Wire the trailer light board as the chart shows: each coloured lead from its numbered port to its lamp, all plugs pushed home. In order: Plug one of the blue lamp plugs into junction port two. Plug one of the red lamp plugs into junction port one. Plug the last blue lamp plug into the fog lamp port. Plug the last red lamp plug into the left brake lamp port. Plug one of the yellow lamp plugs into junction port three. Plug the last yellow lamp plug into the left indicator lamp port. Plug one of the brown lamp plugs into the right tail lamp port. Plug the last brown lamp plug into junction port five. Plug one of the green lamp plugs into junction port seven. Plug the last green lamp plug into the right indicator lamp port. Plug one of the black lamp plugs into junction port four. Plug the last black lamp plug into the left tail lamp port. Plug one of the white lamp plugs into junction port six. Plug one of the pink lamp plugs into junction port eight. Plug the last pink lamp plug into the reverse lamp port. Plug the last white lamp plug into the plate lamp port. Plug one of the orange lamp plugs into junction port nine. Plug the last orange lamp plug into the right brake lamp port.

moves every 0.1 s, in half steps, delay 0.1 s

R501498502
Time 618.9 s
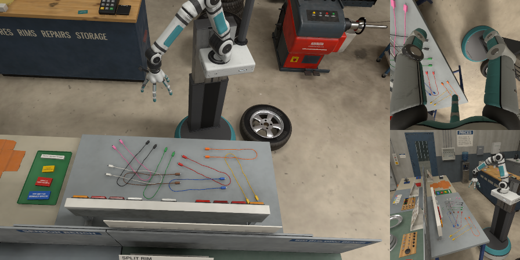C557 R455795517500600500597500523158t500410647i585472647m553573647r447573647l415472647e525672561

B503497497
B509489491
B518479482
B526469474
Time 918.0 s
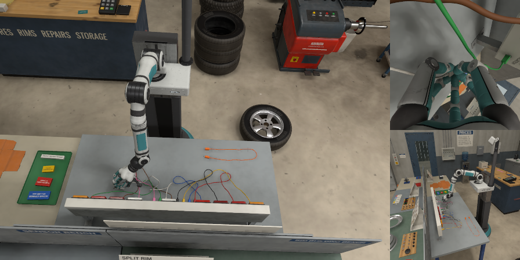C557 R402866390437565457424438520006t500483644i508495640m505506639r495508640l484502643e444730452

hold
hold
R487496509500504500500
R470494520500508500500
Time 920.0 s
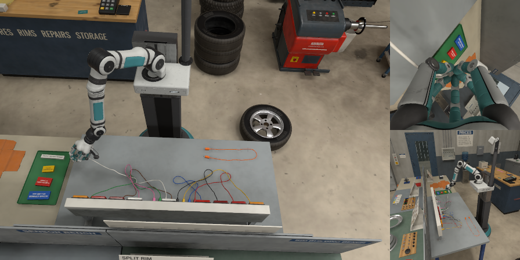C557 R342840421442566453421439512006t500483644i508494640m506505640r495508640l485502643e404704481

R547420502503466497500t500520487i482509485m488485485r512484484l529497479
R558422500503468497500t500521486i481510484m487485484r512483483l531498478
R568426499500468497500i480510483m487485484r513482483
R577430497500470497500
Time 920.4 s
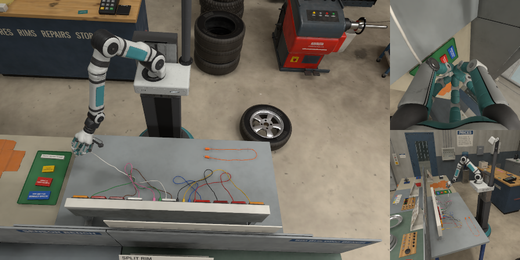C557 R355823420456568442420441491005t500484644i508494640m505504639r495508640l485502643e412689492

R581436493503472497500
R587442491503472497500
R593450489502474499500t500521486i480511483m488486485l530496479
R596458486502476499500
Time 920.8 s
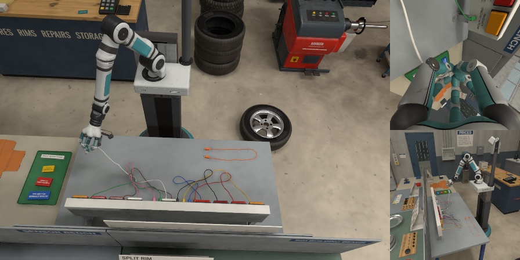C557 R374810419469570435423442474004t500484644i508493640m505503638r495508640l485503643e424679501

R599468483500476497500
R601474482499476498500
R602482481500478500500
R604488479499480498500
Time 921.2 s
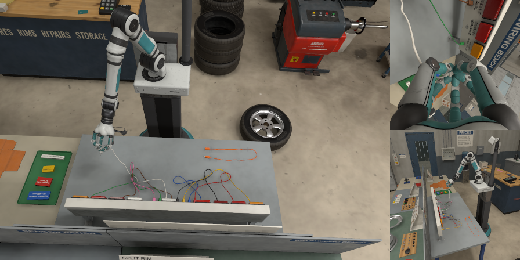C557 R396805415480570432429442461004t500484644i508493640m505503638r495508640l485503643e433674505

R604494477499480498500i480512483l530495479
R604498477499482498500
R603504475499484498500
R600508475497486500500
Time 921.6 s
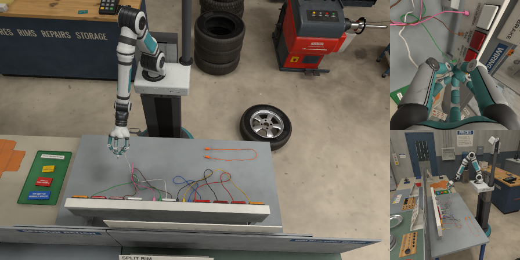C557 R419804409490570429434442452004t500484644i508493640m505503638r495508640l485503643e440674504

R598514473497488500500i480513482l530494479
R599520471496492498500
R595526469496496498500
R592530466494496500500t500517490i486512488m491491491r509487489l525492486
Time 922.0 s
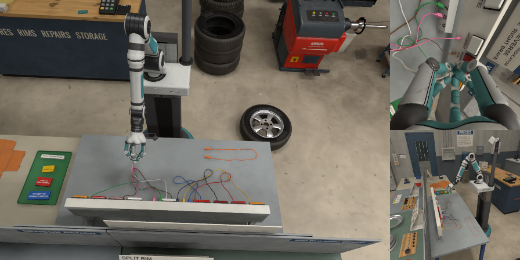C557 R441809402494568427437441450004t500484644i508493640m505503638r495508640l485502643e447677496

R588536464494500500500t500515492i489511491m493493494r507489492l522491489
R584540462494504500500t500516490i487508490m492492492r508488490l524491487
R582544461493506501500t500515491i488508492m492492493r507489491l523491487
R580548458493506501500t500518489i486509489m491490490r509487488l526492484
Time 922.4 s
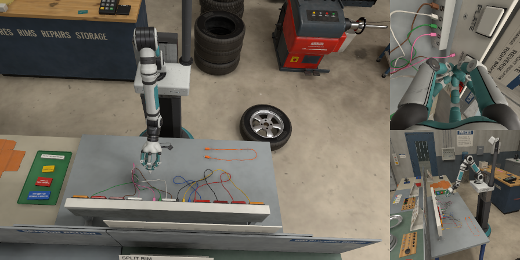C557 R460818393491565424436438454005t500483645i508493640m505504639r495508640l485502644e458685483

R576552456494508500500t500520487i483510486m489488487r511484486l529493481
R572552451494508500500t500522485i480511483m487485484r513482483l532494478
R562552444493506501500
R553554439494506500500t500523485r513481483
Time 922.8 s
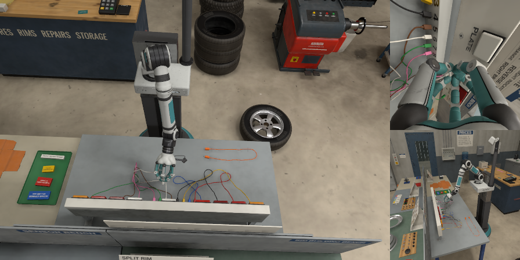C557 R476830381486561422434436461004t500484645i507493640m504503639r495507640l485502643e471700471

R533548434t500523484l532493478
R513540436
R501530446
R499522459
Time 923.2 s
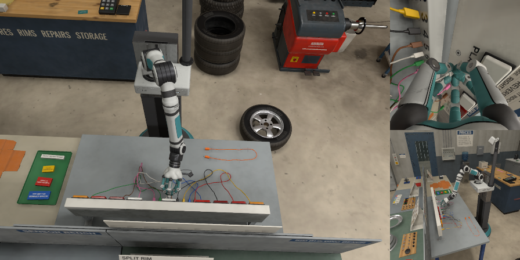C557 R482840367485561422433435463004t500484645i507493640m504503639r495507641l485502643e475713463

R499510477
Rt500522486i482510485m489488487r511484485l529492481
Rt500517490i488509492m493493493r508489491l523490488
hold
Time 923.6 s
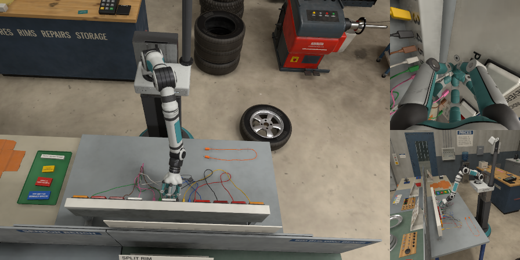C557 R482842364486560422433436462004t500483645i507493640m505503639r495507641l485502644e475715461

hold
Ri488508491l524491487
R497498503
hold
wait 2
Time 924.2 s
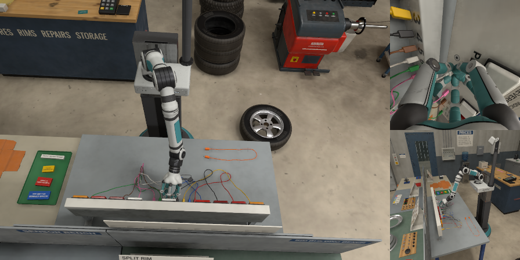C557 R482842364486561422433436462005t500483645i507493641m505504639r495507641l485502644e474715461

hold
R498506501490498501500
R502516499484496503500
R505518493489496502500t500519488i487509489m491491491r509487489l525491485
R505512490t500518489i488508491m492492493r508489491l523490487
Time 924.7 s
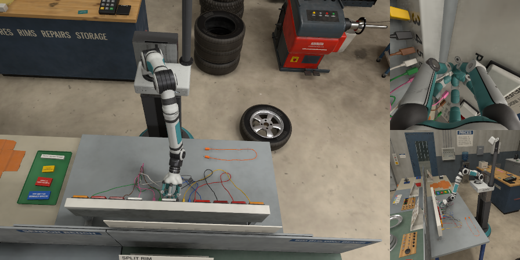C557 R482845363487554417435432466005t500483645i507493641m505503639r495507641l485502644e476720459

R502508490
R501504492m492492492
R498500491
R498498491
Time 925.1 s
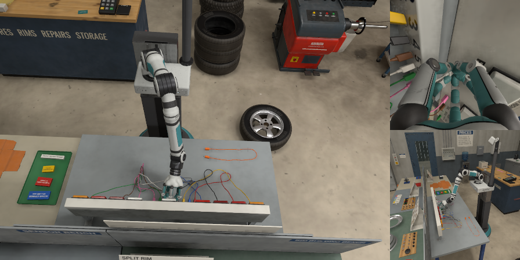C557 R483846360487554417435432466005t500483645i507493641m505503639r495507641l485502644e476723458

R498500494
R499500496
hold
Rt500521486i485510488m490490489r510486488l527491484
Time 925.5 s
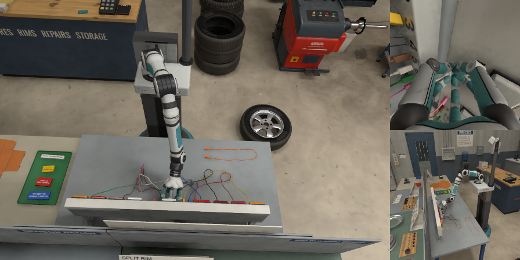C557 R483847359487554417435432466005t500483645i507493641m505503639r495507641l485502644e476723458

Rt500523484i482510485m488487486r512484485l530492481
Rt500525482i480511482m487485484r513482482l532493478
hold
R497496497
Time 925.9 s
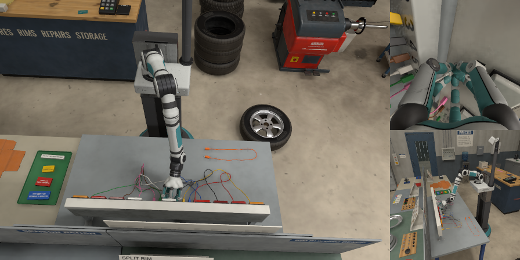C557 R483847359487554417435432466004t500484645i507493640m504503639r495507641l485502644e476723458

R498498494497500500500i480512482l532492478
R498498491t501524483
R498498489497500500500
R498498486496500501500
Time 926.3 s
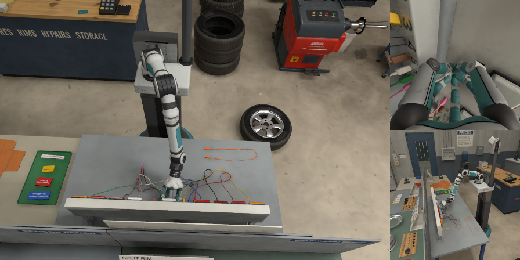C557 R483847358487553416435432467004t500484645i507493640m504503639r495507640l485502644e476724458

R497498481t500523484l531502476
R497498479
R497498479
hold
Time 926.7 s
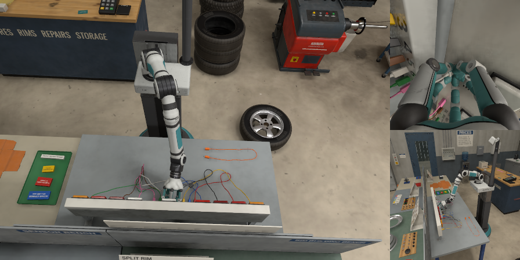C557 R483847357487553416436431467004t500484644i507493640m504503639r495508640l485503643e476726457

hold
R496496493
R497496500
R497496505500500500500
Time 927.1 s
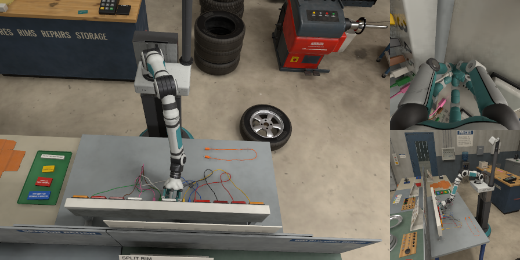C557 R483847357487552416436431467004t500484644i507493640m504503639r496508641l486503643e476725457

R497496508502500499500
hold
hold
R497494503t500518489i484509487m490489488r510484487l524500484
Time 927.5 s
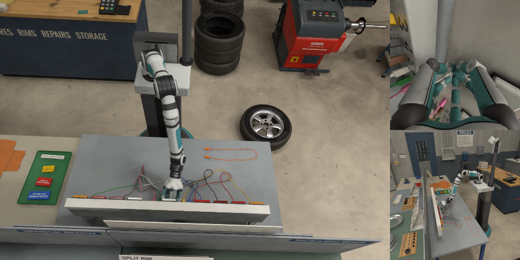C557 R483847357487553416435431467004t500484644i507493640m504503639r496508641l486504643e476725457

R497494500t500506497i494503496m496496497r503494496l509500496
R497492500t500499500i501500500m500501500r499500500l499500500
R496490501r500501500
R498488504t500501499i501501500m500501500r500501500l500500499
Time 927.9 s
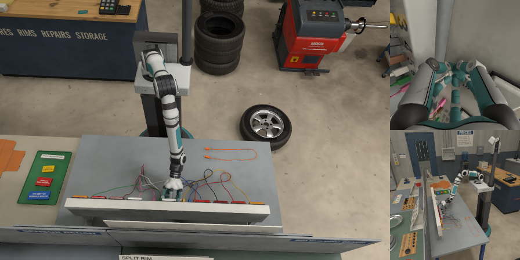C557 R483846357487553416435432467009t500480646i508491641m506504640r495510642l483503644e475724458

R498488507i499501499m499499499r501499499l502500498
R497488515t500501498i501501499m500501499r500500499l501500499
R498488523t500498498i505500500m503505500r498503499l497498499
R499486530500504500500t500491500i513499504m508514504r492509503l490494502
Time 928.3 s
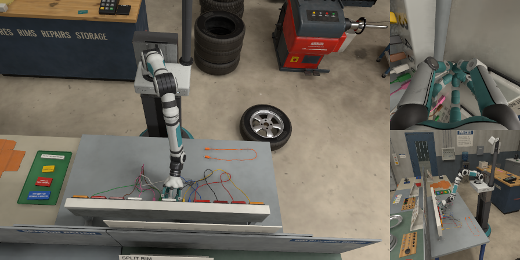C557 R483844360487553416435431467011t500480644i510491640m507505639r494511641l483502643e476721459

R501484538502508499500t500487501i518497505m511518506r489513504l486492502
R504482557503512500500t500490502i516498505m510516506r490512505l489491503
R508480570503518500500i511499503r493508503l494493502
R511482583503524500500m504506502l497495501
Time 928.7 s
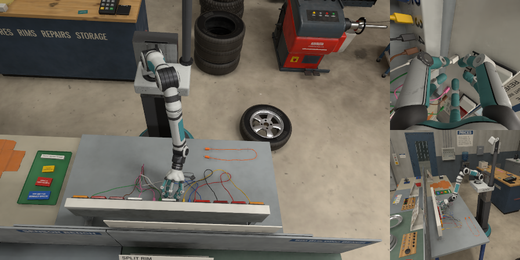C557 R484840371479554418432432472045t500468646i528489646m517523646r483524646l470493646e480715464

R513488589503530500500i503500500r498502500
R512498587503534500500i502500500
R511504580503536497500r499501500
R510512573503536497500
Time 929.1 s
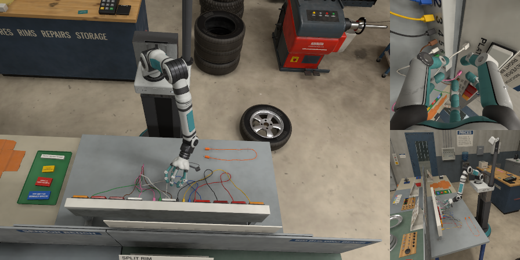C557 R487840390462556427426433488049t500467646i531490646m519526647r481526646l469490647e489711471

R509516569503536500500
R508518564503536500500
R510520560503536497500
R510522557503536497500
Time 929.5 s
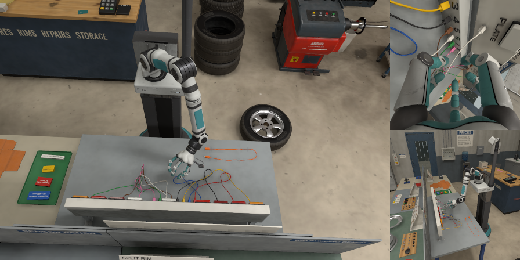C557 R489844404444558441425434506049t500467646i531490646m519526647r481526646l469490647e498714474

R506524556502536499500
R506524553502536499500
R507524552503536497500
R506524553503536497500
